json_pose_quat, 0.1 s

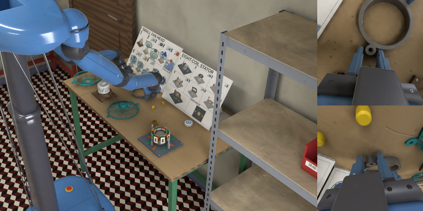R 631 17 19, 14 48 -86, -96 29 0, 32. L 621 182 20, 20 -46 -87, -92 -39 0, 32. Base. Camera -590 -1649 1403, 50 65 -57, 79 -61 0
{"right": {"position": [0.631, 0.017, 0.019], "rotation": [0.209, -0.576, 0.775, 0.157], "gripper": 0.032}, "left": {"position": [0.621, 0.182, 0.020], "rotation": [0.142, 0.806, -0.531, 0.217], "gripper": 0.032}, "base": [0.000, 0.000, 0.000]}

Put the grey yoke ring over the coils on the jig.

{"right": {"gripper": 0.000}, "left": {"gripper": 0.000}}
